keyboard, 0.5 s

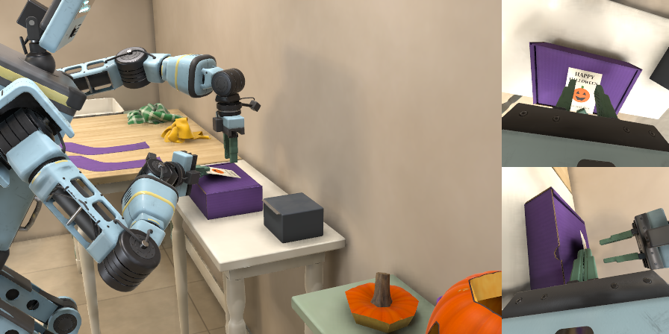R -139 482 1486, 54 20 82, 23 -97 9, 0. L -66 454 1525, 0 100 0, 35 0 -94, 36. Base. Camera 584, -1 30 95, 100 2 0

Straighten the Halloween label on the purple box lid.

R> a1 f5 s1 z14 L> a1 f44
